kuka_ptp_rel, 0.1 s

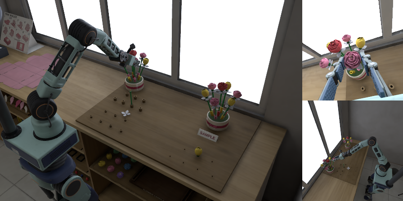R joints 25 37 28 106 -24 -14 14, 734 38 283, 80 23 -56, 14 -97 -21, 45. Torso joints 433. Base. Camera -507 -971 1152, 65 47 -60, 56 -83 -3

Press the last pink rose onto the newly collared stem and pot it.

PTP_REL {A1 -0.07, A2 0.29, A3 -0.09, A4 -0.15, A5 0.01, A6 -0.12, A7 -0.08}
GRIP(39.3)
